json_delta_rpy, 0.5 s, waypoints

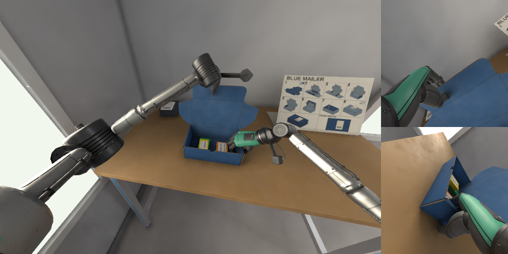R 571 -121 19, 32 2 -95, 9 99 5, 27, tips 15 25 125, 21 67 126, 4 68 125, -12 69 122, -27 71 109. L 656 19 275, 49 -1 -87, -87 2 -49, 0, tips 15 -37 124, 21 -49 125, 5 -50 123, -13 -50 122, -27 -55 109. Base. Camera 129 16 477, 78 15 -61, 18 -98 -2

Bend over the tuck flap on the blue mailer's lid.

{"right": {"position": {"x": -0.8, "y": -0.2, "z": -11.8}, "rotation": {"roll": -1.0, "pitch": 0.6, "yaw": 0.1}, "grip": 0.34, "thumb": {"thumb_x": -0.1, "thumb_y": -0.1, "thumb_z": 0.0}, "index": {"index_x": 2.0, "index_y": 10.2, "index_z": 1.8}, "ring": {"ring_x": 0.0, "ring_y": -0.1, "ring_z": 0.0}, "little": {"little_x": -0.1, "little_y": 0.6, "little_z": 0.0}}, "left": {"position": {"x": 4.3, "y": 0.7, "z": 0.7}, "rotation": {"roll": -0.1, "pitch": -0.3, "yaw": 0.2}, "thumb": {"thumb_x": 3.5, "thumb_y": -32.5, "thumb_z": -15.4}, "index": {"index_x": -2.1, "index_y": 15.9, "index_z": -7.5}, "middle": {"middle_x": 0.1, "middle_y": 6.7, "middle_z": -3.6}, "ring": {"ring_x": 1.4, "ring_y": 6.3, "ring_z": -3.4}, "little": {"little_x": 0.6, "little_y": 1.5, "little_z": -0.6}}, "base": {"forward": 0.0, "left": 0.1, "turn_left": 0.0}}
